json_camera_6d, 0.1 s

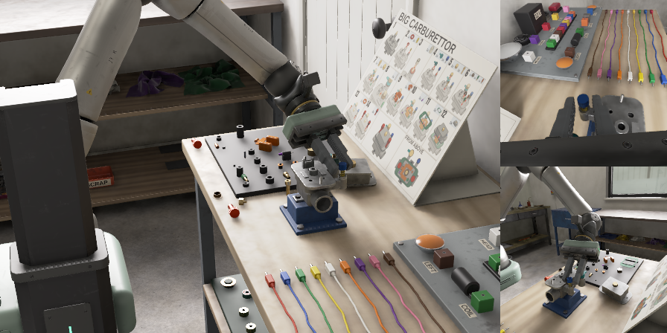R 166 -4 1549, 45 77 -46, -86 25 -44, 22. Camera 1649, -3 -90 -44
{"arm": {"position": [0.166, -0.004, 1.549], "rotation": [0.223, -0.594, -0.773, -0.863, 0.249, -0.440], "gripper": 0.022}}

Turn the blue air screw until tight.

{"arm": {"position": [0.166, -0.006, 1.547], "rotation": [0.233, -0.579, -0.781, -0.863, 0.248, -0.441], "gripper": 0.022}}
